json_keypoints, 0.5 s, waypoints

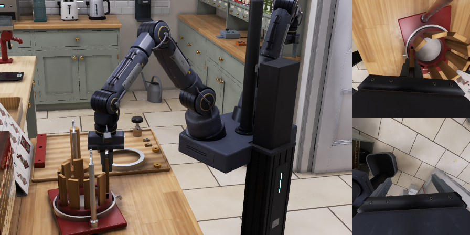R 181 -566 1167, 0 0 -100, 0 -100 0, 110. L -1 669 1016, 0 0 -100, 60 80 0, 9. Base. Camera -1118 1427 1704, 68 -64 -36, -68 -73 3
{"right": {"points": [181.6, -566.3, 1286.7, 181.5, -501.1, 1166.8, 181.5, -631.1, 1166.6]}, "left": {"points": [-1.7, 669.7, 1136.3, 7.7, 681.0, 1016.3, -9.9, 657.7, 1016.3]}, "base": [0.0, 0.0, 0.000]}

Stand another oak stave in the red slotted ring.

{"right": {"points": [181.8, -566.2, 1286.6, 181.6, -501.0, 1166.7, 181.6, -631.0, 1166.5]}, "left": {"points": [-5.2, 672.1, 1125.1, 1.3, 680.1, 1005.1, -11.1, 664.1, 1005.1]}}
